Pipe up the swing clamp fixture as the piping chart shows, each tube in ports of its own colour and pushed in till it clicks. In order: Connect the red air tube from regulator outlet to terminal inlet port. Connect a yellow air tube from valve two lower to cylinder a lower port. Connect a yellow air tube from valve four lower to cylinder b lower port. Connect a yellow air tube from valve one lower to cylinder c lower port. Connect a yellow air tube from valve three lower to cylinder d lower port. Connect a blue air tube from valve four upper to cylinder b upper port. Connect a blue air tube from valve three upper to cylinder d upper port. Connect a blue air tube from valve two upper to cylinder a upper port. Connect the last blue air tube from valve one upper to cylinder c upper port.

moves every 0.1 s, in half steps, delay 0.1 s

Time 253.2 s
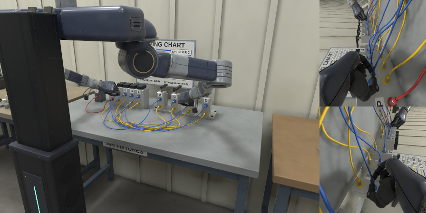C519 R541610567529565570408500539002t517534607i518557608m506545563r490543556l478541551e552542452 L431610616545562564412521543002t518466606i518442608m507455563r490457556l478459551e356549534

L499498498
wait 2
R497498499500498500500 L499498498498500501500
R498498501498496501500
R500498504 L503498501
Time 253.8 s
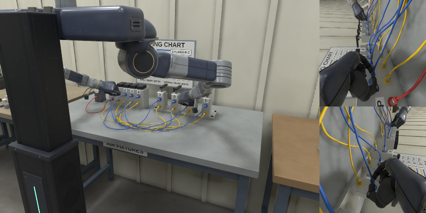C519 R541610567529565571407500538002t517534607i518557608m506544564r490543556l478542551e552542453 L430610616545563563412521542002t518466606i518442608m507455563r490457556l478459551e357549534

R503498505 L504500505
R503498505 L504498505
R502498504 L502498504
hold
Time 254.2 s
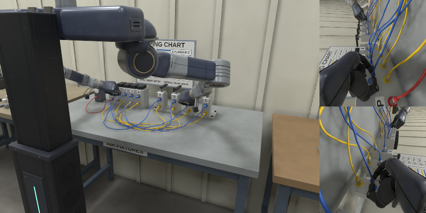C519 R542610569528565570407500537002t517534607i518557608m506544564r490543556l478542551e551542455 L431610618545563563412521542002t518466606i518443608m507455563r490457556l478459551e359549535

R500498500
L500498500
hold
Rt501506497 Li501505497
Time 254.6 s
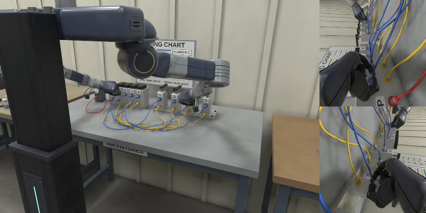C519 R542610569528565570407500537002t517534607i518557608m506544564r490543556l478542551e551542455 L431610618545563563412521542002t518466606i519443608m507455563r490457556l478459551e359549535

Rt501507497i501494497m500501499 Lt500495498i501506497
Rt501508496 Lt500492496i501508495
Rt501510495i502491495 L502498499t501487493i503513492m500500501r500500501
R503500501t501511495l500500499 L501498502t502480488i504519487
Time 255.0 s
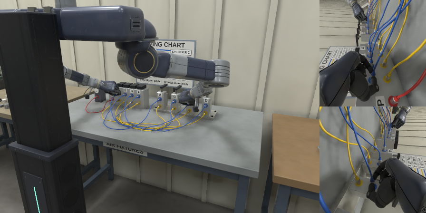C519 R542610569528565570407500537003t518534607i518557608m506545563r490543556l478542551e551542455 L431610618545563563412521542002t518466606i518443608m507455563r490457556l478459551e359549535

R504500503 L502498504t502479487i504520486m500500499
R505498506t501512494i502490494 L503500507m500500499r500500499
R507500510t501514493i502488493 L504500509i504520486
R507500510t502516491i502486491 L505500511l500500499
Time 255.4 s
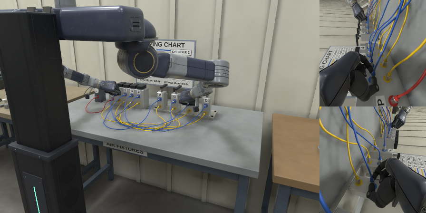C519 R542610569528565570407500537002t518534606i520557608m506545563r490543556l478542551e550542456 L431610619545563563412521543002t518466606i519443608m507455563r490457557l478459552e361549536

R506500508t502518490i502484490 L505500511
R506500508t501515492i501487492 L504500509500500500500t502483491i503516490
R505500506t500505498i502495498 Lt500494497i501506497
R502502504t499499500i500501500 L503500505t499501500i500499500l500500501
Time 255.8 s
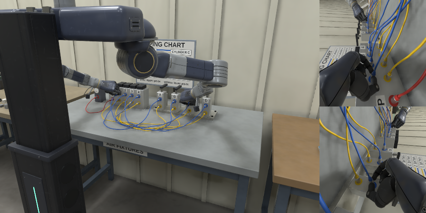C519 R543609570528565570407500537002t518534606i521557608m506545563r490543556l478541551e550543457 L432610619546563563412521543002t519466606i519443608m507455563r490457556l478459551e363550536

R500502500t500497501i499502500 L501500502t499503500i500498500
R498502496t500496500i500504500 L501500497t500504501i500497500
R497500493i500503500 L498500492
R493496486t500497500i499504500m500500501 L493498486t500503500i500496500m500500501r500500501
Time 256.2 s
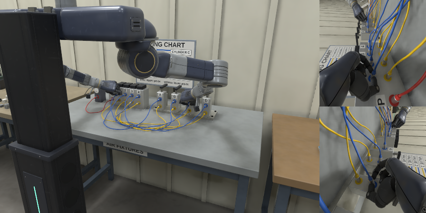C519 R543610571528565570407500537006t518531607i521560608m506545563r490543556l478541551e550543456 L432610620545563563412521543007t518469607i519440608m507455563r490457556l478459551e362549536

R491496471502504499500t499499500i498504500m500499505r500498503l500499501 L484500472500496500500t499500499i499496500m500501505r500502503l500500501
R489500459504508498500m500499506r500498506l501498505 L478502464500494500500t499500500m500502507r500502506l501503503
R493500470m500500506r500499504l501499504 L485500474502496499500m500501507r500501504l501501503
Ri499500500m500500506r500500502l501499506 Lm500500506l501501505
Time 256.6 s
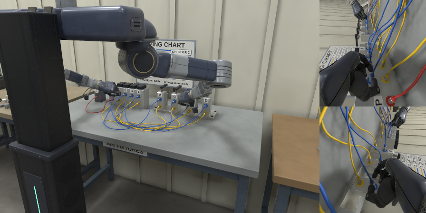C519 R541610565531564570408500540009t517530606i519564608m506544568r490541560l478540554e553542450 L429611615544563564411521540009t517470606i518436608m507457569r490459561l478460554e353549532

Rm500499505r500500502 Lr500500502l501500504
Rl500499504 Ll501501504
Rr500500502l500500502 Lr500500502l500500502
Rm500500501r500500502 Lr500500502
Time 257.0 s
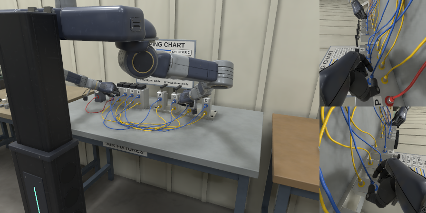C519 R541611565531564570408500540009t517530606i518564608m506543573r490541563l478539559e553542450 L429611615544563564411521540009t517470607i518436608m507456573r490459563l479461559e353550532

R499496494r500500502 L497496495m500500501r500500502l500500501
Rr500500502 L497496495r500500502
hold
hold
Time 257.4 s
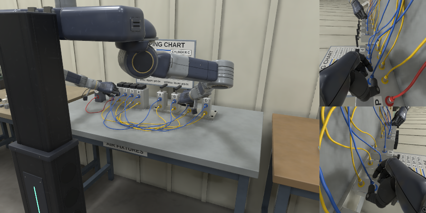C519 R541610564531564570408500540009t517530606i518564608m506543574r490541565l478539559e553542450 L428610614544563565411521540009t517470607i518436608m507456574r490459566l479461560e353549532

R492500493t500504500i500496500 L501498488t500495500i500504500
R486500489t500505500i500495500 L502498481i500505500
Ri500495500 L500498487i500505500
R497498495i501495500 Lt500498500i500505500
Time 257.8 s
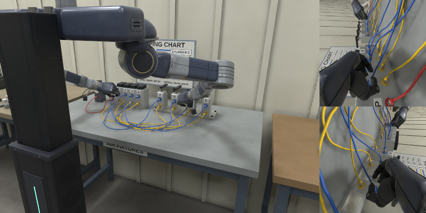C519 R539610563531564570408500540003t517533606i518560608m506543574r490541565l478539559e553542449 L429611612544563564411521540003t517466607i518440608m507456574r490459566l479461560e351549531

Rt500501500i500495500 L501498497i501505500
R500500500t500502500i500495500 L502498499t500498500i501505500
R502498504i501495500 L504498503t500498500i501505500
R503496507t501503500i501495499 L503496507t500497500i500504500
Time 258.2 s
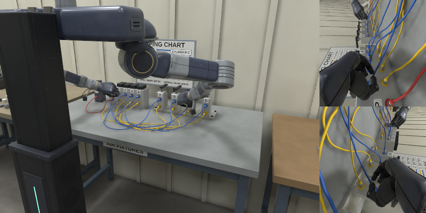C519 R539611563531564570408500540000t517536606i519555608m506543574r490541565l478539559e553542449 L429611612544563564411521540000t517464607i519446608m507456574r490459566l479461560e352549531

R506496508t500503500 L503496507t500497500i500505499
R506496508t500503500 L502494510t500496500i501505499
R504496509t500501500 L503494512500498500500t500498500
R506496508t500503498i500497498 L504494513t501492495i502507495m500500499r500500499l500500499
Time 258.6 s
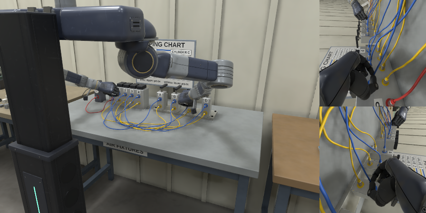C519 R540610565531564570408500540000t517538607i519551608m506543574r490541565l478539559e552542451 L430610614544563564411521540000t518462607i520449608m507456574r490459566l479461560e353549532

R508498507i500496498m500500499r500500499l501500499 L503496516t502484490i503514489m500500497r500500497l501500497
R507500510t501504498m500500498l501500498 L502498519t502479485i504519484
R502502508t501504498i501496498m500500497r500500498 L506496517t502479487i504519486m500500497r500500497l501499497
R501500506t501505498i501496498r500500498l500500498 L509496514m500500497r500500497l501500497
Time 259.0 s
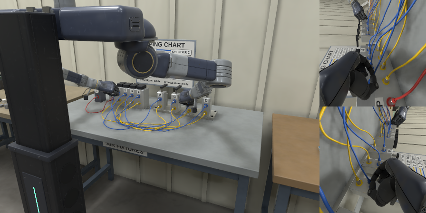C519 R541609567531564570408500540000t517539606i519550607m506543573r490541564l479539558e552542453 L429610615543563564411521540000t518461605i520450607m507456572r490460563l479461557e355549533

R502500504t501506497i501495498m500500498r500500498 L506496513m500500497l500500498
R504500503i501495497m500500498l500501498 L504496513m500500497r500500497l500500498
Rt501507497i501494497r500500499 L502496514m500500497l500500498
Rt501508496i500494496r500501499 Lm500500497r500499497l500499498
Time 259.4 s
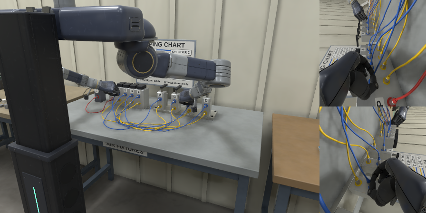C519 R541609568531564570408500540000t518539606i521549607m506543570r490541562l479540556e552542454 L430610615544563564411521540000t518461605i519450607m507456568r490460560l479461554e355549533

Rt500502499i498499499m500500497r500500497l501501498 Lm500500497l500499498
Rt500500499i497501500r500500497l500501498 Lm500500497r500499498
Ri498501500r500500498 Lm500499498r500499498l500499499
Rt500498500i499503501m500500501r500500501l501499501 Lm500499498l500499499
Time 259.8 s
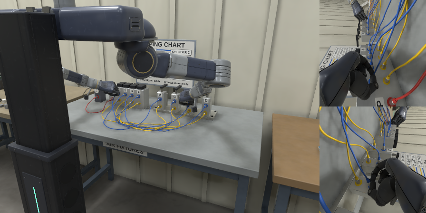C519 R542609568531564570408500540000t517539606i520550607m506543567r490541559l479541554e552542454 L430610615544563564411521540000t519461605i519450607m507456564r490459557l479460552e355549533

R499500498t500494501i499510501m500500505r500500503l500500502 Lr499499499
R498500496t500491501i499513501m500500506r500499504l501498504 Lr499499499
R500500496t500492502i498511501m500500506r500500502
R499500494t500496500r500500502l500499503 Lr500499500
